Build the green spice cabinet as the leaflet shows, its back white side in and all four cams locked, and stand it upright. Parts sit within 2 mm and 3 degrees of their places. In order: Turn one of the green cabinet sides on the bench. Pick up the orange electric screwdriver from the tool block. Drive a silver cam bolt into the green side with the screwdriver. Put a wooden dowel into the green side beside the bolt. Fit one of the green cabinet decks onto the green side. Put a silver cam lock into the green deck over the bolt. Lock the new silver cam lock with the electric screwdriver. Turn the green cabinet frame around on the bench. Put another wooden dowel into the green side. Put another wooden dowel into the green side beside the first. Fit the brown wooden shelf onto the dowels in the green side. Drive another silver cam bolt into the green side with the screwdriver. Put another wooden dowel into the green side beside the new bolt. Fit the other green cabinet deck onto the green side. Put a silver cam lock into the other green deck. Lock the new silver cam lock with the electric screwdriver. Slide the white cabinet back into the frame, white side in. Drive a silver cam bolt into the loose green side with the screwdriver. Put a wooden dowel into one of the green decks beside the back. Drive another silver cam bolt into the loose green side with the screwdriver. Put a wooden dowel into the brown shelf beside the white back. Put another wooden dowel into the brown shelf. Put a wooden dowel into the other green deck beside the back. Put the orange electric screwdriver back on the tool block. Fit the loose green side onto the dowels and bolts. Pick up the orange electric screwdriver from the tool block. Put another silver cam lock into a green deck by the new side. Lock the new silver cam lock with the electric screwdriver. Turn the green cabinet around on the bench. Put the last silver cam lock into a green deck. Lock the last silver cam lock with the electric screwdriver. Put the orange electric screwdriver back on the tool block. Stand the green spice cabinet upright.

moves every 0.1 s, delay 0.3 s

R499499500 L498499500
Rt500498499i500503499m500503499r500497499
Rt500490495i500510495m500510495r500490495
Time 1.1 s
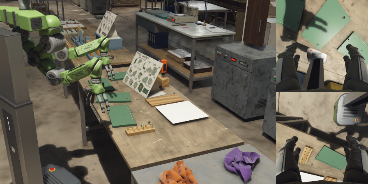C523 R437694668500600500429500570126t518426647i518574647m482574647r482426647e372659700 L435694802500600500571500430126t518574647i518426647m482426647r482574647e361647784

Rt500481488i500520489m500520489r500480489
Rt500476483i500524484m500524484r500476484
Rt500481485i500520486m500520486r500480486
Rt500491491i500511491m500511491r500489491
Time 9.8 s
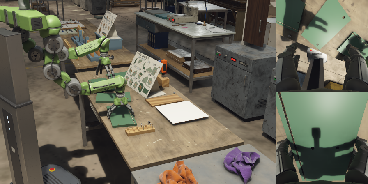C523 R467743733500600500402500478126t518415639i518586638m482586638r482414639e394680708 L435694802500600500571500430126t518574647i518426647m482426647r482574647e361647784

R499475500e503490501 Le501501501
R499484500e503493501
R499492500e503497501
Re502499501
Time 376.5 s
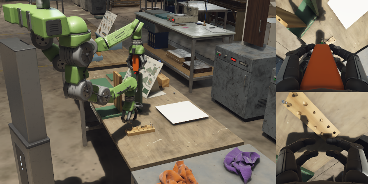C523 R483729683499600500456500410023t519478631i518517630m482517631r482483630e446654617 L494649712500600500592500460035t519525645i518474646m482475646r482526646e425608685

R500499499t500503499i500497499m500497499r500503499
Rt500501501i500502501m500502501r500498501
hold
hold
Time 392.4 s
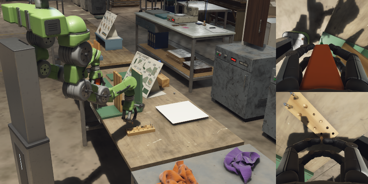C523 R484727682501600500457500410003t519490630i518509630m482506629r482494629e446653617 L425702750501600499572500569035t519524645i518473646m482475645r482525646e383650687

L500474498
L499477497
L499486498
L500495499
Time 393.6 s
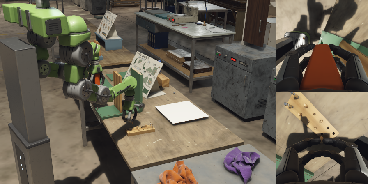C523 R484727683501600500457500410003t519490630i518509630m482506629r482494629e445653616 L425693750502600498574500567035t519524645i518474646m482475646r482526646e383646687

Ri501486492
Ri501486492
Ri501486492
Ri501486492
Ri501486492
R500500498i501486492
Ri501486492
Ri501486492
R499499498i501486492
Ri501486492
R500496499500501500500i501486492
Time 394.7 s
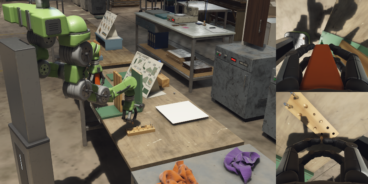C523 R484728683501600500457500410003t519490630i518509630m482506629r482494629e445653616 L425693750502600498574500567035t519524645i518474646m482475646r482526646e383646687

R502490499500503500500i501486492
R504478499500505500500i501486492
R506465498500508500500i501486492
R508455498500511501500i501486492
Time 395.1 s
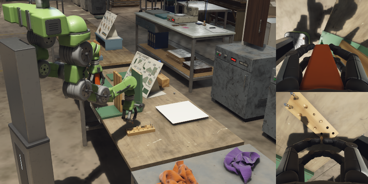C523 R484726683501600500456500410003t519490630i518509630m482506629r482494629e445653616 L425693750502600498574500567035t519524645i518474646m482475646r482526646e383646687

R509448499500513501500i501486492
R509446499500513500500i501486492
R510446499500513500500i501486492
R510445499500514501500i502486492
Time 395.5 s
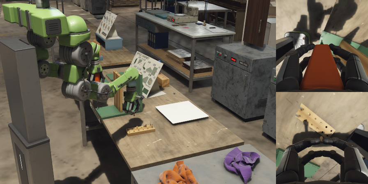C523 R487710682500600500444500417003t519490630i518509630m482506629r482494629e446649616 L425693750502600498574500567035t519524645i518474646m482475646r482526646e383646687

R510444499499514501500i502486492
R510447498499513500500i502486492
R509451499500512500500i502486492
R507460499500509501500i502486492
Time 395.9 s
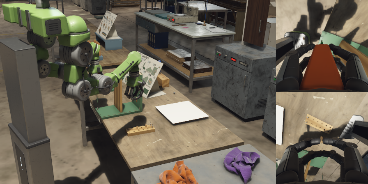C523 R491686683500600501428501431003t519490630i518509630m482506629r482494629e449640618 L425693750502600498574500567035t519524645i518474646m482475646r482526646e383646687

R504473498499506501500i502486492
R502485498499504500500i502486492
Ri502486492
R499499498500500500500i502486492
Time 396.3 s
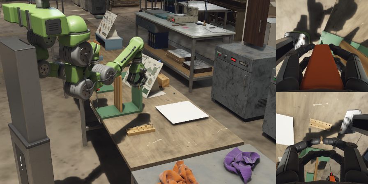C523 R495667683500600501418500443003t519490630i518509630m482506629r482494629e453628621 L425693750502600498574500567035t519524645i518474646m482475646r482526646e383646687

Ri502486492
Ri502486492
Ri502486492 B500501500
Ri502486492 B500506500
Ri502486492 B500514500
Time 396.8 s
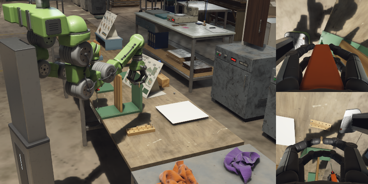C523 R495665682500600500417500445003t519490630i518509630m482506629r482494629e453625622 L425693750502600498574500567035t519524645i518474646m482475646r482526646e383646687

Ri502486492 B499522500
Ri502486492 B499529500
Ri502486491 B499535500
Ri502486491 B499541500
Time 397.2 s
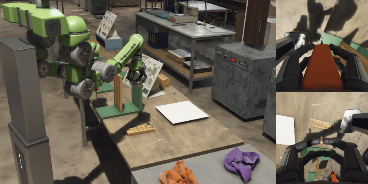C523 R494665684499600500417500445003t519490631i518509631m482506629r482494629e452625624 L424692752502600499574500567035t519524645i518474646m482475646r482526646e381646689

Ri502486492 B499546501
Ri502486492 B499550501
Ri502486491 B498554500
Ri502486491 B498557500
